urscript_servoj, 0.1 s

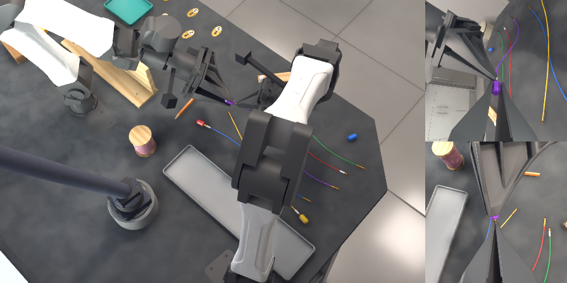R joints 28 20 94 70 51 83, 296 -17 125, -34 52 -78, 84 54 -1, 2. L joints 39 -19 156 -23 74 101, 278 8 127, 51 -76 -40, -47 15 -87, 11. Camera -44 -473 1073, 22 40 -89, 77 -64 -9
servoj([0.4841, 0.3566, 1.6455, 1.2178, 0.8988, 1.4535]) # right
rq_move(248) # right
servoj([0.6869, -0.3267, 2.7310, -0.4020, 1.2982, 1.7584]) # left
rq_move(218) # left

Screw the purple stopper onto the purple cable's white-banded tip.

rq_move(255) # right
servoj([0.6843, -0.3259, 2.7240, -0.3938, 1.2936, 1.7279]) # left
rq_move(225) # left
